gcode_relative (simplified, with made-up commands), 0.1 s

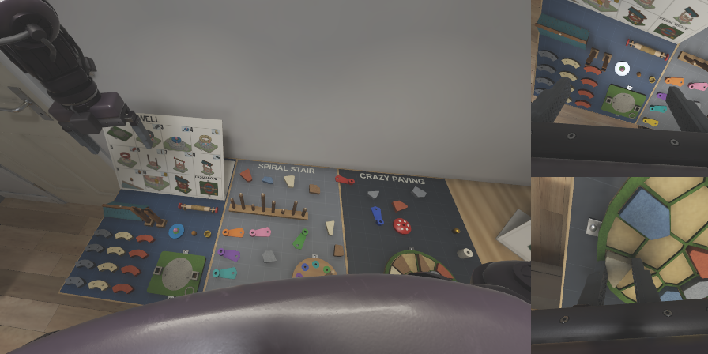R 41 -494 29, 2 -17 -98, 99 13 0, 28. L 497 278 346, 0 0 -100, 0 -100 0, 110. Base. Head -8 56. Camera 124 -12 703, 55 -8 -83, -14 -99 0

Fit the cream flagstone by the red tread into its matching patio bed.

T1 G91 G1 X-0.2 Y0.1 Z-0.4 A0.1 B0.1 C0.0 S42.9
